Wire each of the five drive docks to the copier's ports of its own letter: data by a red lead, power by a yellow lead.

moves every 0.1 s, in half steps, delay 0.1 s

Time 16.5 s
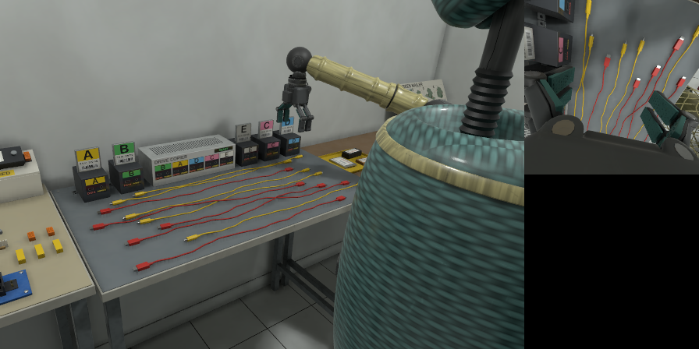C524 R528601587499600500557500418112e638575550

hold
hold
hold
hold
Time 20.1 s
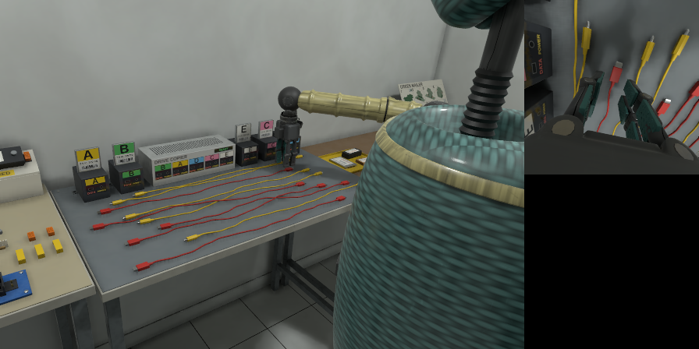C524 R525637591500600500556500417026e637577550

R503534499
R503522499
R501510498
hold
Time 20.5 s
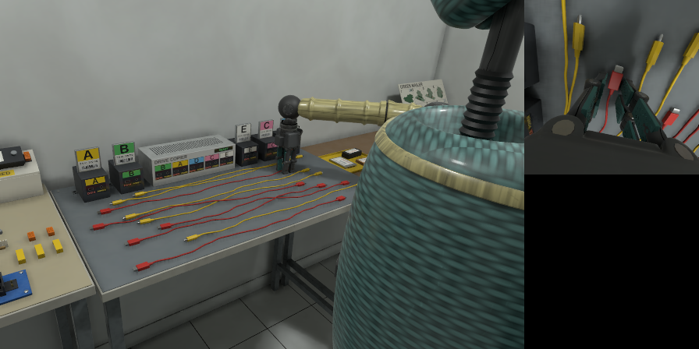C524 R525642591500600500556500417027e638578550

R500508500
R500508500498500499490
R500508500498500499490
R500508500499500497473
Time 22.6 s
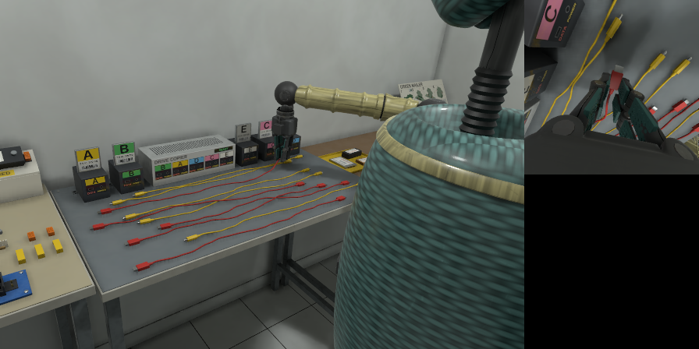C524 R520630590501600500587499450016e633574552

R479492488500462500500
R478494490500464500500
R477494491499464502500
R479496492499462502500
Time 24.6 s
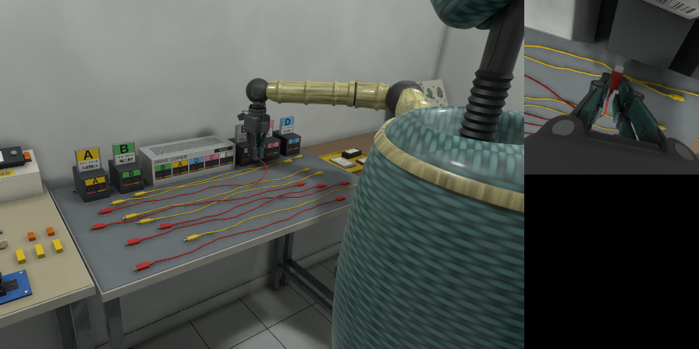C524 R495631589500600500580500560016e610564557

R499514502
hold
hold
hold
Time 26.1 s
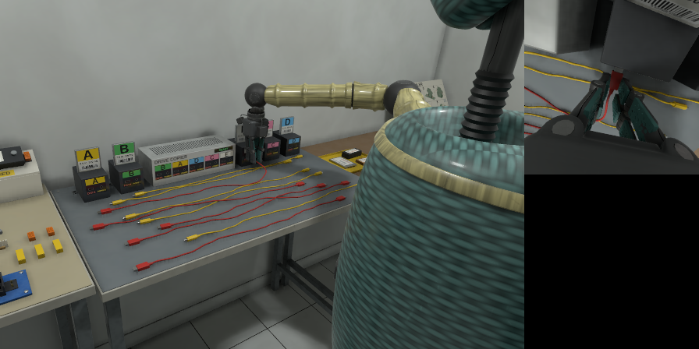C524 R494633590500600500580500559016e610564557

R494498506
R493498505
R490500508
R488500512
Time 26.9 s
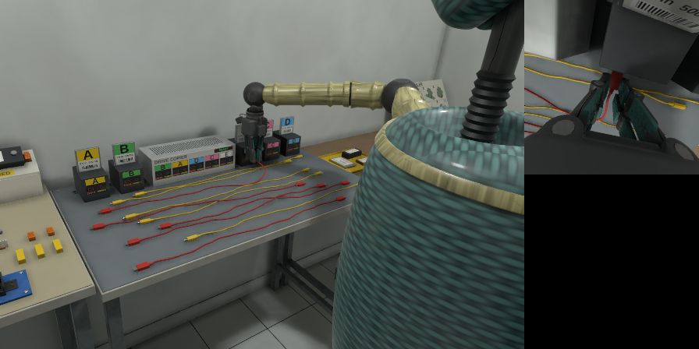C524 R494633591501600499581499559016e608564558

hold
hold
hold
hold
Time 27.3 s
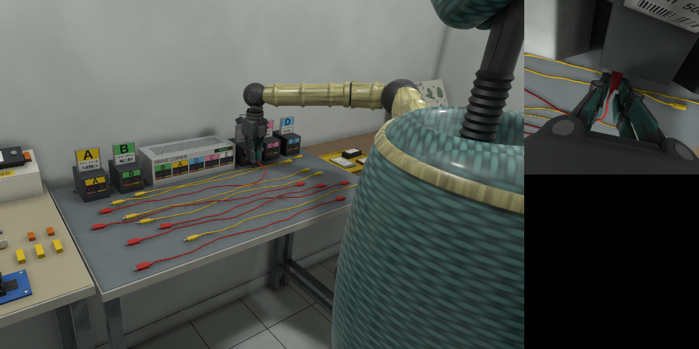C524 R494633591501600499581499559016e608564558

R496496502502498504500
hold
R495498501
hold
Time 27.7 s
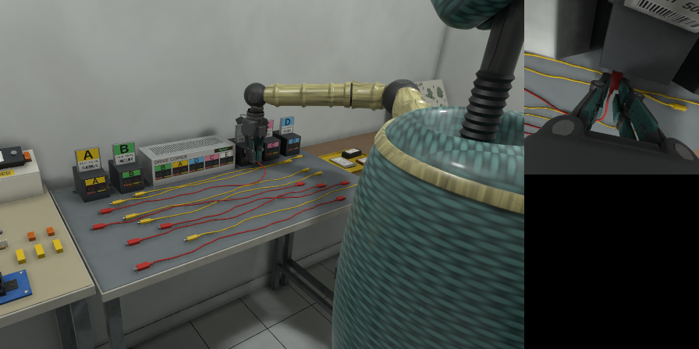C524 R494634591500600499581500559016e609564558

R495496501
R496494500
hold
R496496502
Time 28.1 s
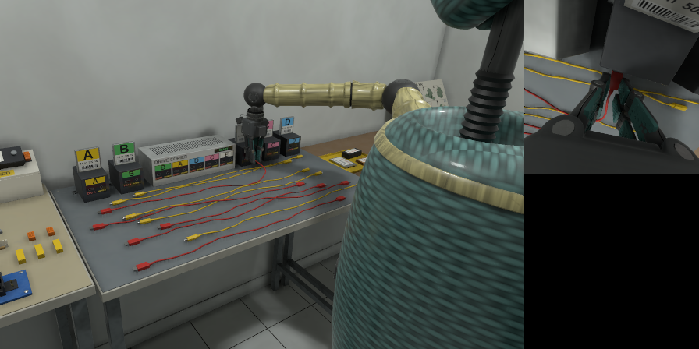C524 R494633591500600500580500559016e609564558

R497496501
R497496501
R496498502
hold
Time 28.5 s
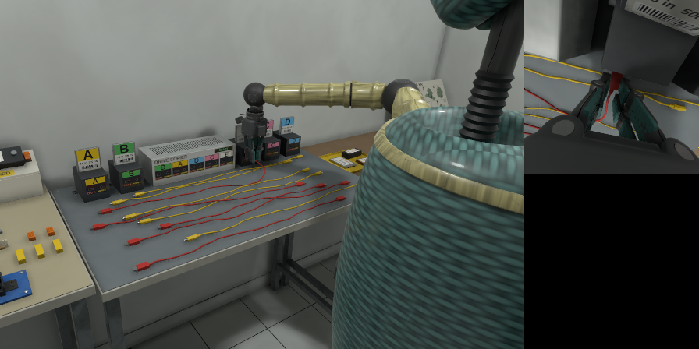C524 R494633591500600499580500560016e608564558

R496498502501500503500
R495498504
R495498504
R494498506502498501500
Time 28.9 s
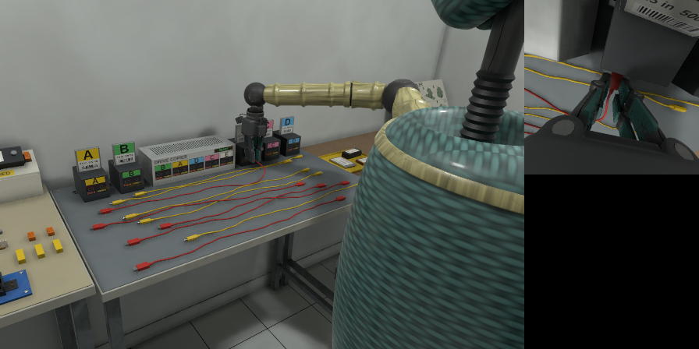C524 R493633591500600499580501560016e608564558

R494498506
R494498506
R494498506499498502500
R494498506
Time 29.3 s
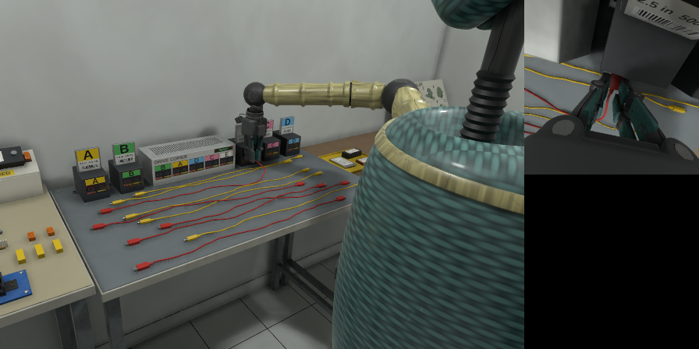C524 R493633591500600498579502561016e608564558

R491498507
R491498507502498501500
hold
R490498508
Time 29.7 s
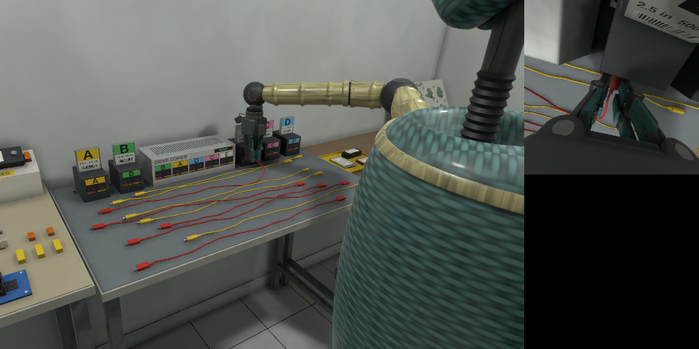C524 R493633592500600497579502562016e607563558

R492498509499500502500
hold
R493500508502498501500
R492500509502498501500
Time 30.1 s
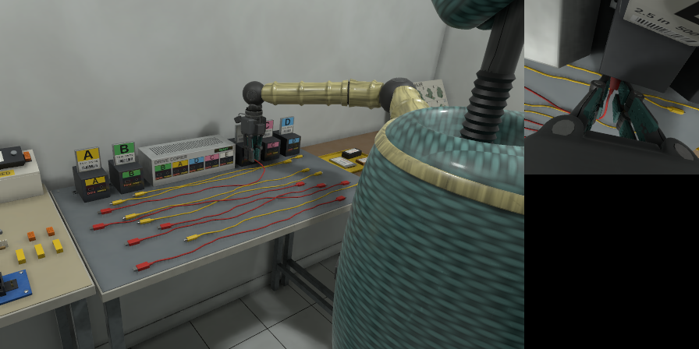C524 R493633592501600496578502562016e606563558

R490500508500500500500
R490500508500500500500
R491500511
R491500511502498501500
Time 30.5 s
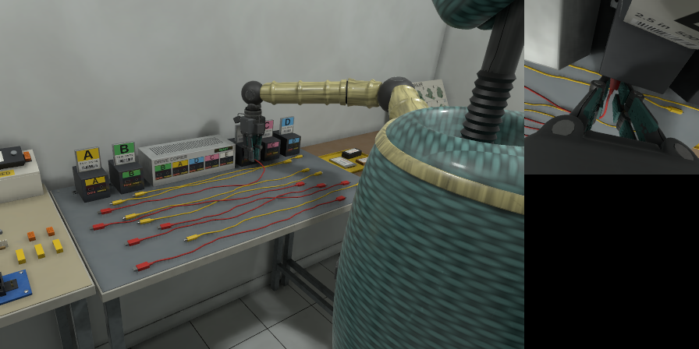C524 R493633592503600494578501562016e604562558

R491500511502498501500
R492500509500498500500
hold
R492502509500498500500
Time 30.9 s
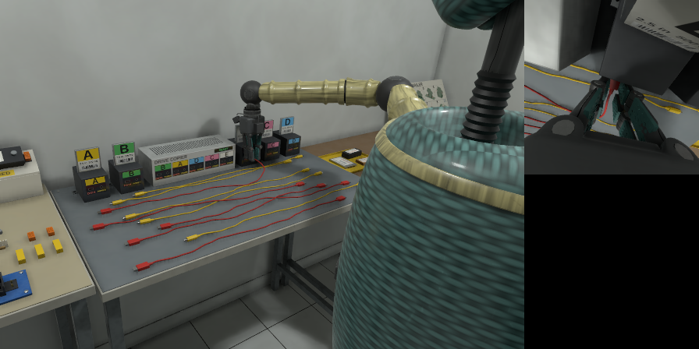C524 R493633593504600493577501563016e603562558

R499502502500500500500
hold
hold
R497502501
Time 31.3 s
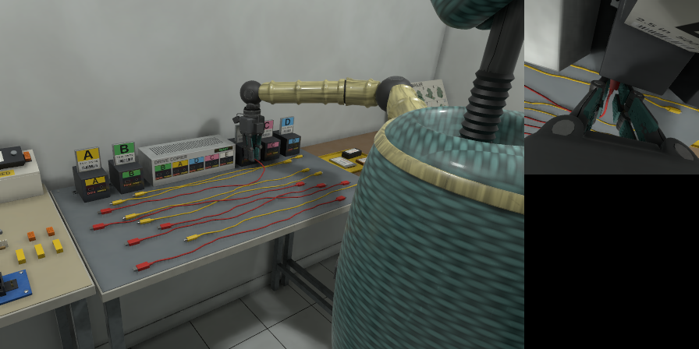C524 R493633593505600493577501563016e603562558

hold
R500500500
hold
hold
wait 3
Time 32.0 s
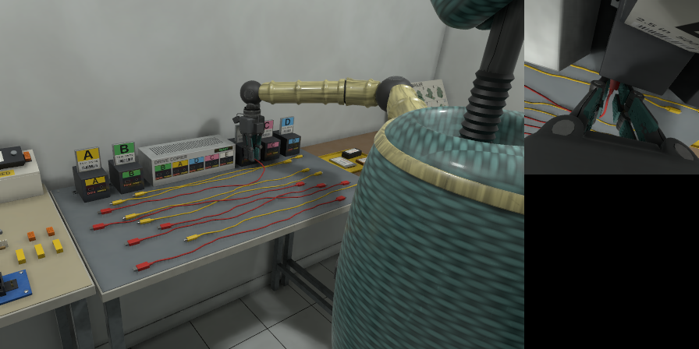C524 R493633593504600494577501563016e603562558

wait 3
R501498498500500500510
R501498498500500500506
hold
hold
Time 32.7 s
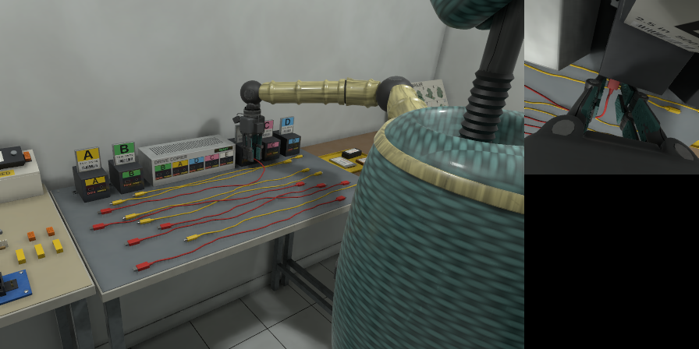C524 R493633593504600493577501563022e604562558

R499494497
R499478497
R495464493
R488460481
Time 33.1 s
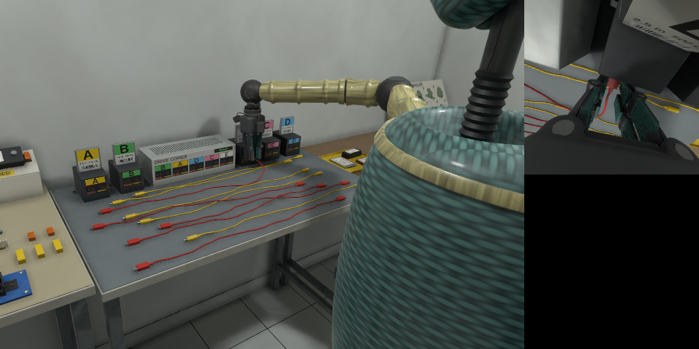C524 R493630593504600493577501563022e604561558

R475468464500500500522
R453480445500496500500
R438490429501486498500
R430494422503476499500e448488502
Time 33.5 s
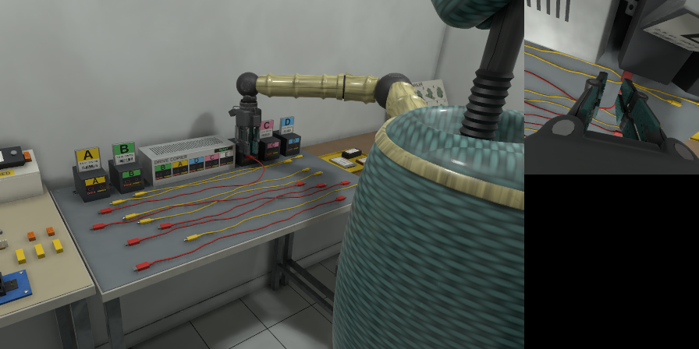C524 R486624584504600493576501565043e597557558

R428496421502468501500
R429498424501464503500
R430500426499462502500
R430504429499462502500e438490496
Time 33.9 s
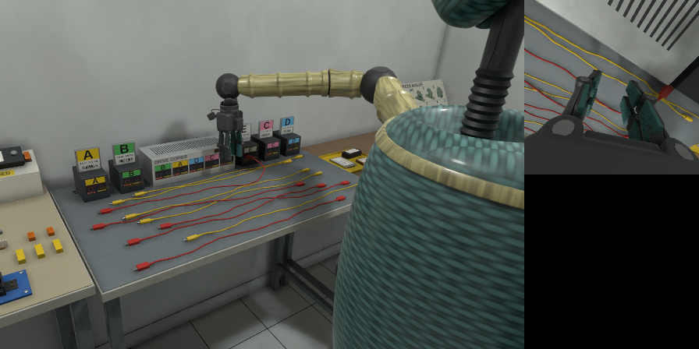C524 R470624568505600496558500582044e584553558

R429506435501464503500e434492494
R430508438501464503500e429490491
R428508437501464503500e430492489
R424504432501464503500e425492486
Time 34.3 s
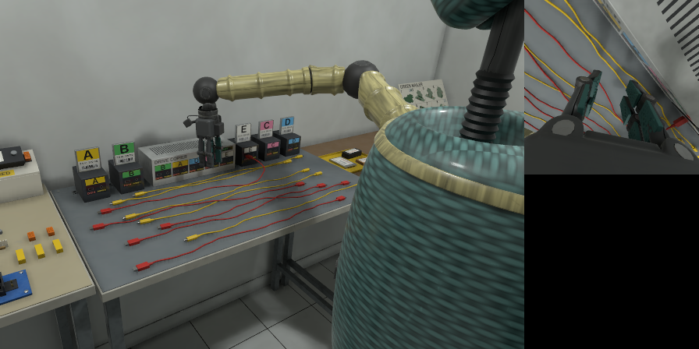C524 R455625553505600498533500595044e569551556

R425504430499464502500e424492483
R427506431499464502500e423494481
R426506433500464504500e424498479
R426506433500464504500e424498476
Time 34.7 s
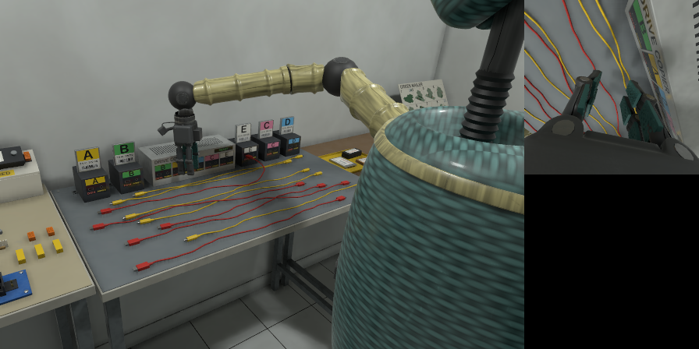C524 R438627538505600499506500600044e552550551

R427504431501464503500e427498474
R425506430501464503500e420502470
R424508432498464503500e426502468
R426506433498464503500e425504465
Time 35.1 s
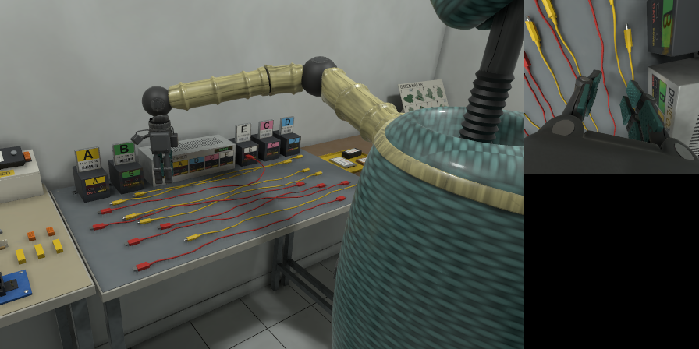C524 R422628524503600500478500598044e534550545

R428506432501464503500e426510464
R427506431501464503500
R427506434498464503500
R435506441499468502500e438508459
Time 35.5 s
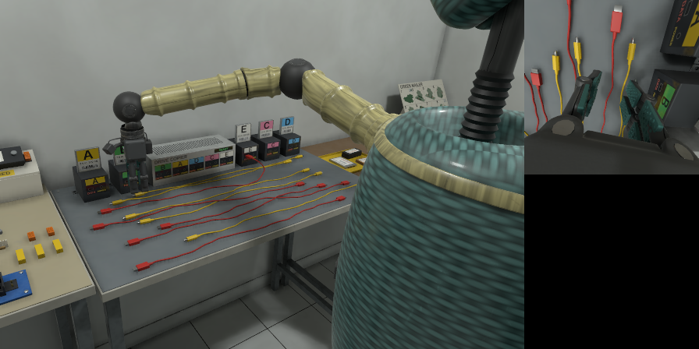C524 R406629509501600500452501588044e518551536

R445504451501476503500e449512465
R460502465501486503500
R475502479
R490500489
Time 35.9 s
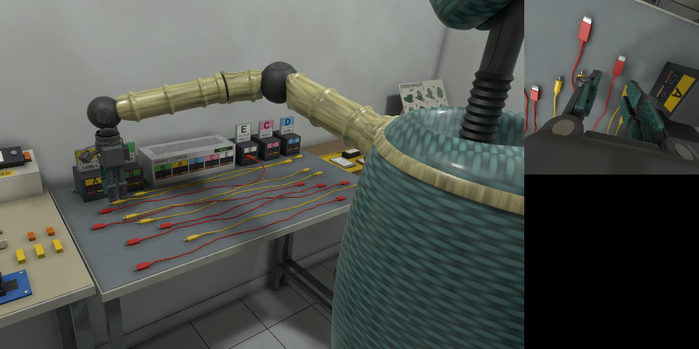C524 R395630500501600500439500579044e509553529

hold
hold
R498518503500506500482
R493536505500512500500
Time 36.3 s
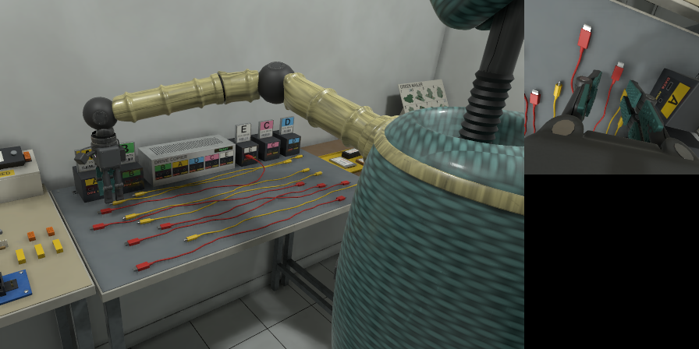C524 R394631499500600500440500580044e508553529

R493548505500510500500e492524498
R495544504e493530500
R499536502e497520501
R500524500e497512501
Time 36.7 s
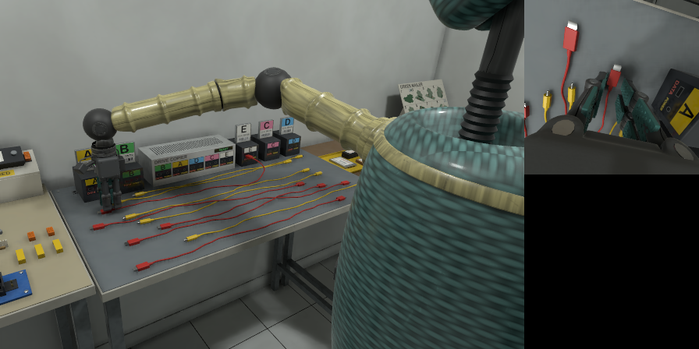C524 R393641500500600500444500583026e507558529

R501510498
hold
R500502500500500500474
hold
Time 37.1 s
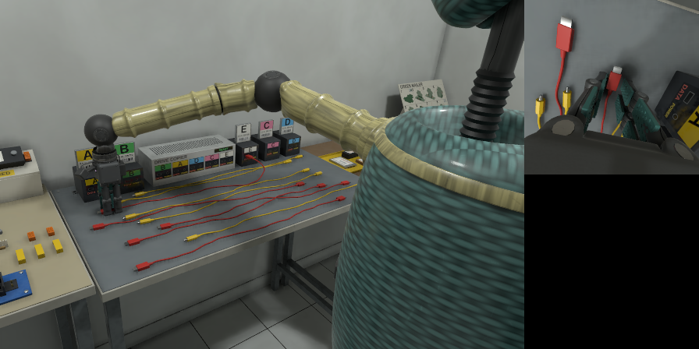C524 R393642500500600500444500583026e507559529

hold
hold
hold
hold
R501482498
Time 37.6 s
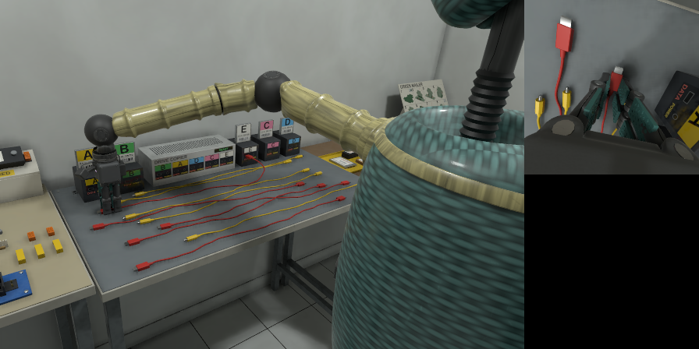C524 R393643500500600500444500583016e507559529

R502462501
R512446507500508500500
R527444518500518500500e531470518
R547454535500526500500e548480533
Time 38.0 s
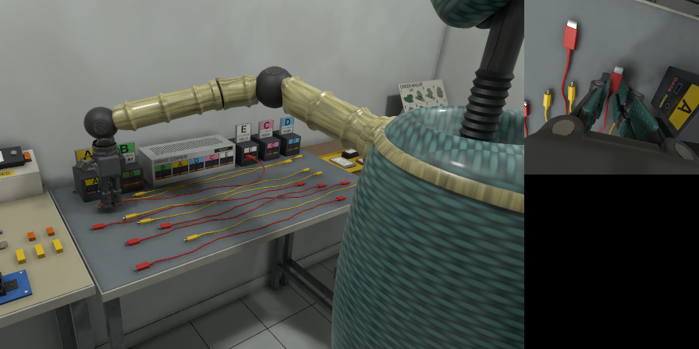C524 R395634501500600500448500585016e511553531

R563470551498534499500
R572486556498538499500
R573492557500538500500e574490544
R574496555501538498500e575496542
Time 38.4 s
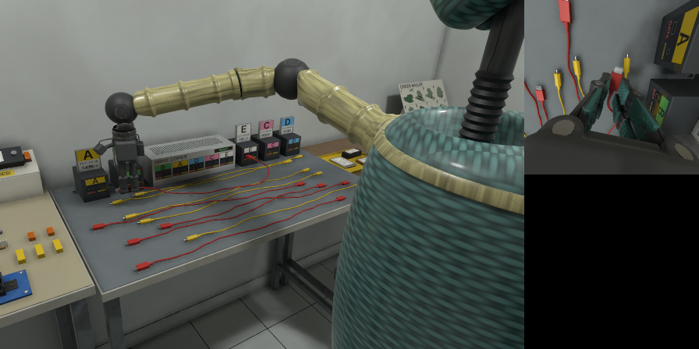C524 R408629512499600500471500596016e526550540

R573494557501538498500e577496538
R573494557498538499500e575496535
R576496556498538499500e580498533
R574496555501538498500e578498529
